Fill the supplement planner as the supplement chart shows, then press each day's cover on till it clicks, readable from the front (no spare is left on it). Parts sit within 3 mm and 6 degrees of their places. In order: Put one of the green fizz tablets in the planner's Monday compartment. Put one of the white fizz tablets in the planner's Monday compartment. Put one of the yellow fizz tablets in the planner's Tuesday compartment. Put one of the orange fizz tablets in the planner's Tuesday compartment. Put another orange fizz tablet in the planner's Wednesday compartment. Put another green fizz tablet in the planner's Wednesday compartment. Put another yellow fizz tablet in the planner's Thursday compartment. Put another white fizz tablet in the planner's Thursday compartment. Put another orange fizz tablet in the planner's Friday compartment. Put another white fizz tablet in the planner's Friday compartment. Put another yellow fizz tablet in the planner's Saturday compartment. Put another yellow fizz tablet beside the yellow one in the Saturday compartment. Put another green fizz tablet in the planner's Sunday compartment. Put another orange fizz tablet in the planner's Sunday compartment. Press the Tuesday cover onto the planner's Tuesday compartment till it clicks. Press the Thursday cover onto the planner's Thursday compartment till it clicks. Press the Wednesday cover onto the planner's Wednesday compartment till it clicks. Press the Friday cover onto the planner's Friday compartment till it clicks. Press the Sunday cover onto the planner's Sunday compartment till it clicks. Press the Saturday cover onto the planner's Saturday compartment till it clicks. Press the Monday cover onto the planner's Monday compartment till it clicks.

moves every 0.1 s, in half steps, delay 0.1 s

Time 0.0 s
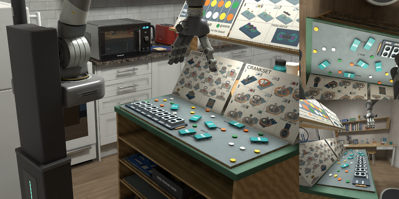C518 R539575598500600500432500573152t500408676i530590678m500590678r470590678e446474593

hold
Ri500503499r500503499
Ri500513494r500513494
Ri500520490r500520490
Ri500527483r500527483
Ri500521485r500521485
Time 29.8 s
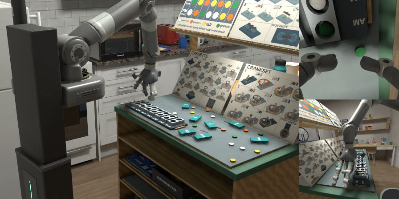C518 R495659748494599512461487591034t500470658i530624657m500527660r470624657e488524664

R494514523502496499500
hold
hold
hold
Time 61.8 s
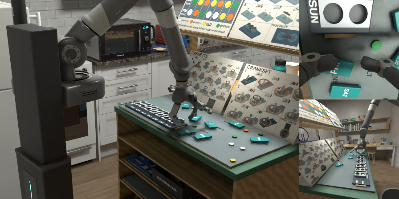C518 R541658649511599508582486555035t500470658i530623658m500528660r470624658e493502623

R559500384500500500500i500501499r500502498
R559500384
R557500384500498500500
R557500384
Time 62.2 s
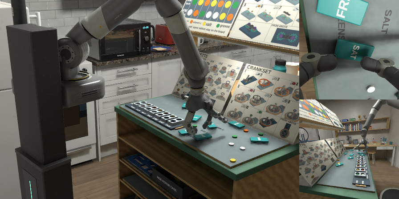C518 R554658623511599508582486555035t500470658i530624657m500528660r470622660e497505601

R556500386
R558500386500500498500
R558502386
R556506386
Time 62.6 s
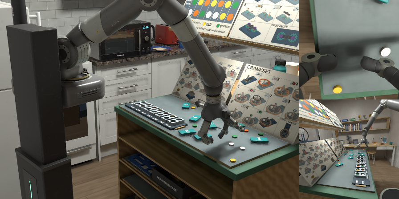C518 R567658598511599508582486556035t500470658i530624657m500528660r470622659e498512582

R552510393500500500500
R540518417
R527522447
R512514476
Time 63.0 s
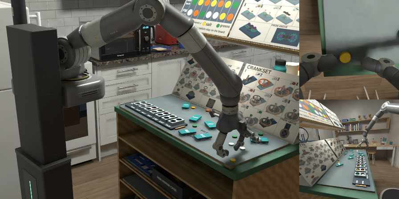C518 R577661577511599508582486556035t500470658i530624657m500528660r470622659e499522569

hold
hold
hold
hold
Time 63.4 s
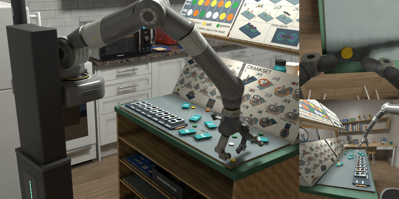C518 R578662575511599508582486556035t500470658i530624657m500528660r470622659e500524568

R502514500500498500500t500505500m500495500
R502528500
R502528500m500495500
R500518500t500503500m500495500
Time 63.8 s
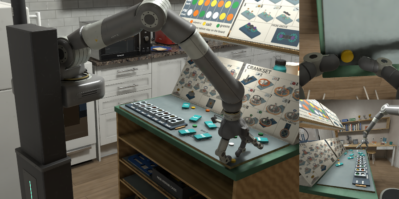C518 R579666575511599508581486557027t500474658i530624657m500524660r470622659e501527567

Rt500503500m500495500
Rt500503499m500495499
Rt500504499m500495499
Rt500504500m500495500
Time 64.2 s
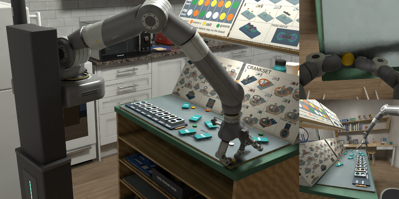C518 R579667575511599508581486557018t500477658i530624657m500518660r470622659e502528567

R500500500t500504500m500495500
Rt500499500m500499500
R500498500t500501498i500498502m500497497r500501499
R499486504t500502498i500493506m500495497r500497503
R493468511i500493506r500494505e488476499
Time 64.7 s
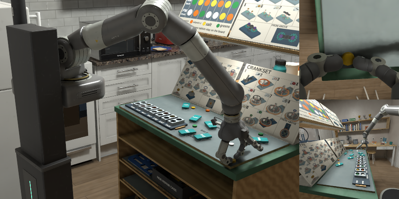C518 R579667575511599508581486557014t500478658i530624657m500516660r470622660e502528567

R477458536t500504498i500492506m500495498r500493505
R460460564i500492506r500494505
R447476592500498500500i500492506r500494504
R437492606i500492505r500493504
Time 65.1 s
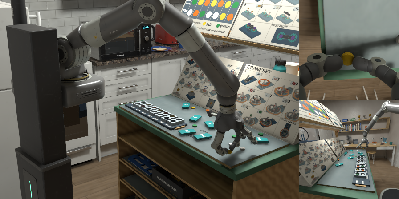C518 R574659583512599508581486557014t500478658i530615665m500515660r470614666e498519571

R435498610i500492505r500495503
R435500610500498502500i500493504r500494503
R433500609500496502500i500493504r500493504
R433500609
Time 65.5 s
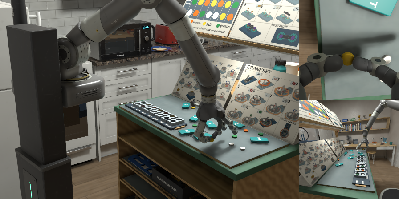C518 R560658607512599508580486558014t500478658i530605671m500515660r470607670e497509586

R435500610
R433500609500498500500
R433500609
R435500610500496502500
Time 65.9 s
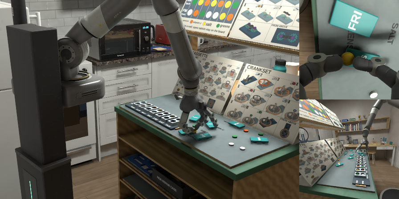C518 R545658631512599508580486559014t500479658i530601674m500515660r470601673e495503605

R435500610
R435500610
R433498609500498500500
R436498602
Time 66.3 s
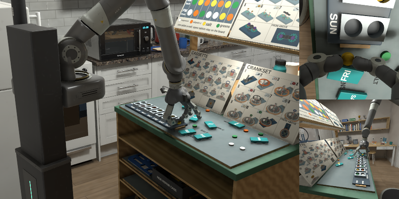C518 R530658656511599508579486560014t500479658i530600674m500515660r470601673e489500627

R453500577
R470502548
R486508523502498500500
R497512505
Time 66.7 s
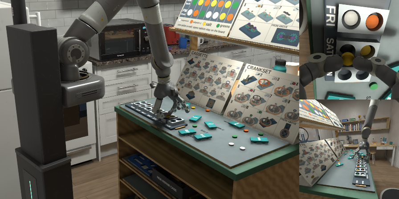C518 R519658673511599508578486561014t500479658i530600674m500515660r470601673e482499642

R500508500
hold
hold
hold
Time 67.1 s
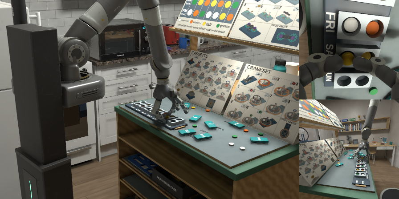C518 R519660674511599509578486561014t500478658i530600674m500515660r470601673e483500643

Rt500502500m500497499r500499500
R502498499t500501500m500499500r500501500
Rt500498500m500502500r500501500
R500496500t500497500m500503500
R502494500t500495500i500503498m500507500r500502499
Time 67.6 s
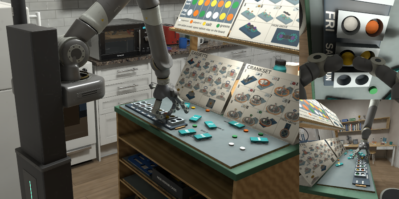C518 R519660674511599509578486561014t500478658i530600674m500516660r470602673e483500642

R509490496t500492500i500513492m500511500r500512492
R531492489t500494500i500516490r500514491
R556494481i500515490r500514490
R579498472500500500500i500512491r500511491
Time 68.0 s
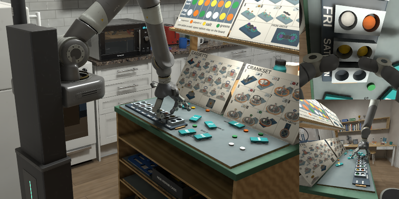C518 R522658673511599509578486561031t500472658i530611667m500526660r470612667e484500640

R592500469r500508493
R594504467500498500500i500505496r500506495e548532446
R590510468e547536452
R570518476i500501499e536536470
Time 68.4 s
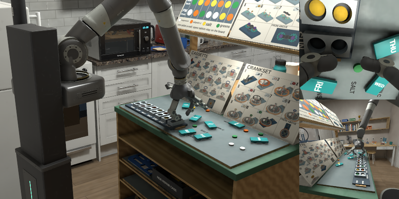C518 R541658667511599509577486562035t500470658i530623658m500528660r470623658e493505629

R544520486
R518514494
Ri500502498
Ri500503497
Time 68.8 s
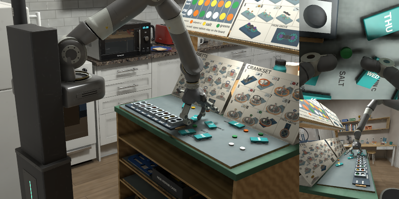C518 R552662663510599509577486562035t500470658i530622659m500528660r470625657e500511625

hold
R500502500t500505500i500502498m500496500
R500514500m500495500
R500526500t500505500i500503497m500495500
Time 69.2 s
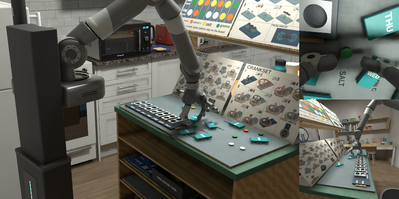C518 R552662663511599509577486562033t500471658i530622660m500527660r470625657e500511625

R502526500m500495500
R502516500t500503500m500495500
R500508500m500495500
Rt500504499m500495500
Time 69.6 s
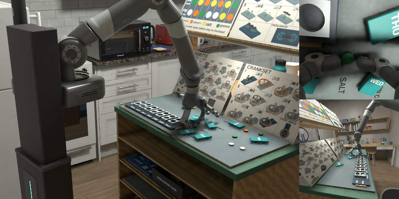C518 R552667663511599509577486562022t500475658i530621660m500520660r470625657e502515626

Rt500504499m500495500
Rt500504500m500495500
Rt500501500m500498500
Rt500501499i500503498m500497498r500498501
